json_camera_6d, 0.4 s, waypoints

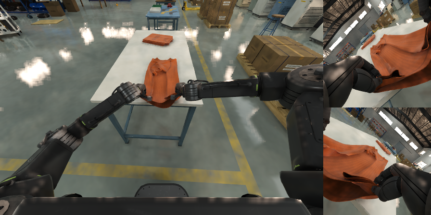R 95 -76 632, -4 42 91, -13 -90 42, 0, tips 15 40 101, 18 52 106, 3 49 106, -10 43 102, -23 44 92. L -104 -69 629, 3 43 90, -11 90 -42, 0, tips 15 -42 101, 17 -52 106, 4 -48 105, -11 -43 103, -23 -44 92. Base. Head 0 50. Camera 1360, 0 -64 -77
{"right": {"position": [0.095, -0.076, 0.632], "rotation": [-0.991, 0.099, -0.090, -0.128, -0.900, 0.416], "gripper": 0.000, "thumb": [0.015, 0.040, 0.101], "index": [0.018, 0.052, 0.106], "middle": [0.003, 0.049, 0.106], "ring": [-0.010, 0.043, 0.102], "little": [-0.023, 0.044, 0.092]}, "left": {"position": [-0.104, -0.069, 0.629], "rotation": [0.994, 0.085, -0.068, -0.106, 0.900, -0.422], "gripper": 0.000, "thumb": [0.015, -0.042, 0.101], "index": [0.017, -0.052, 0.106], "middle": [0.004, -0.048, 0.105], "ring": [-0.011, -0.043, 0.103], "little": [-0.023, -0.044, 0.092]}, "base": [0.000, 0.000, 0.000], "head": [0.001, 0.872]}

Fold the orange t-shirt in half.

{"right": {"position": [0.094, -0.078, 0.584], "rotation": [-0.991, 0.098, -0.090, -0.125, -0.922, 0.366], "gripper": 0.001, "thumb": [0.018, 0.067, 0.084], "index": [0.016, 0.028, 0.095], "middle": [0.004, 0.038, 0.100], "ring": [-0.010, 0.043, 0.102], "little": [-0.023, 0.045, 0.092]}, "left": {"position": [-0.104, -0.071, 0.580], "rotation": [0.994, 0.085, -0.067, -0.104, 0.922, -0.372], "gripper": 0.000, "thumb": [0.018, -0.067, 0.084], "index": [0.017, -0.027, 0.095], "middle": [0.004, -0.038, 0.100], "ring": [-0.011, -0.043, 0.103], "little": [-0.023, -0.045, 0.092]}, "base": [0.000, 0.000, 0.000], "head": [0.001, 0.872]}
